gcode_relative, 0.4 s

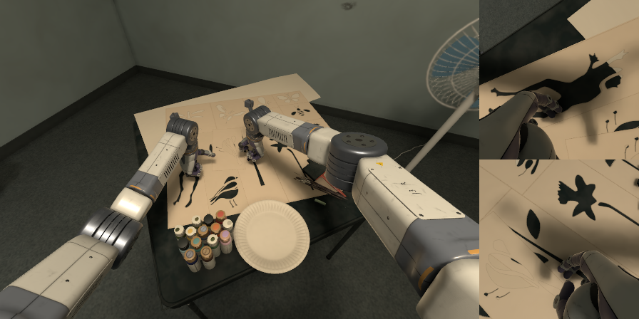R 715 -65 42, 8 64 -77, 25 -76 -60, 35, tips 21 44 80, 21 96 126, 4 92 125, -10 40 66, -22 39 60. L 676 82 44, 34 -58 -74, 23 -71 66, 82, tips 15 3 124, 24 -95 126, 6 -93 125, -10 -40 66, -21 -39 60. Base. Head -5 48. Camera 124 -7 665, 67 -6 -74, -9 -100 0

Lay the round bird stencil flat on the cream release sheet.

T1 G91 G1 X-1.1 Y1.3 Z-3.6 A0.0 B0.0 C0.0 S39.7
T1 M100 (index) -0.1 -0.8 0.4
T2 G91 G1 X0.2 Y-1.8 Z-3.5 A0.0 B0.0 C0.0 S85.9
T2 M100 (index) 0.1 -1.5 -0.6
T2 M100 (middle) 0.3 -2.6 -0.6
